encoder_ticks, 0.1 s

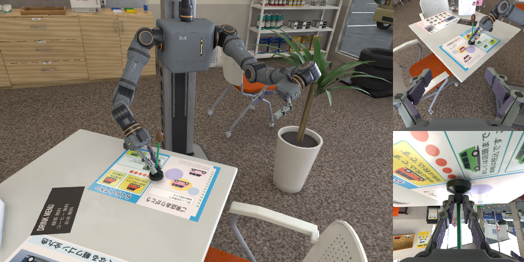R joints 22 28 84 54 -69 -37, 654 -298 47, 61 39 -70, -54 84 0, 16. L joints 63 8 50 64 -98 113, 690 96 249, 15 -85 -51, -98 -17 0, 106. Torso joints 568. Camera 1450 -440 688, -80 30 -51, 33 94 4
2302,2367,3006,2657,1262,1631,16,2768,2140,2618,2781,931,3330,106,568

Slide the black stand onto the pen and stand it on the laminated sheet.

2300,2362,2998,2653,1269,1624,0,2768,2140,2619,2781,931,3331,106,568
